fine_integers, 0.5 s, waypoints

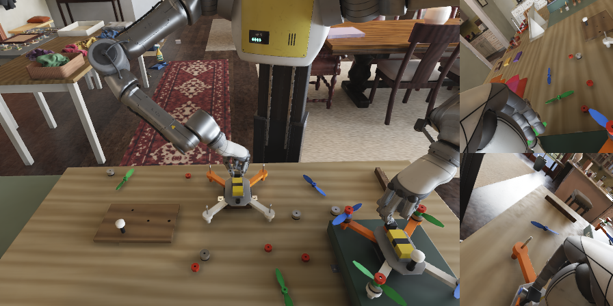R 335 -48 894, 3 0 -100, -35 93 -1, 6, tips 16 36 134, 17 67 135, 7 49 68, -12 47 60. L 496 396 1039, 1 0 -100, -77 64 -1, 31, tips 15 -27 134, 25 -74 135, 7 -74 135, -11 -44 71. Base. Camera 1029 220 1532, -74 -31 -59, -37 93 -3
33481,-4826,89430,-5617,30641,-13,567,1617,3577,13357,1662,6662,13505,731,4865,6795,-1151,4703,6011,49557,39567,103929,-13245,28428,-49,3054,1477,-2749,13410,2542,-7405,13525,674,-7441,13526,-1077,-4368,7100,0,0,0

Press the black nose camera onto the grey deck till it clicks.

33480,-4816,88824,-5649,30644,-2,0,2017,7378,11457,2485,2874,11415,726,4874,6798,-1153,4636,6043,49556,39556,103934,-13244,28430,-48,3049,1448,-2682,13402,2538,-7334,13520,671,-7504,13527,-1104,-4354,7038,-2,2,2
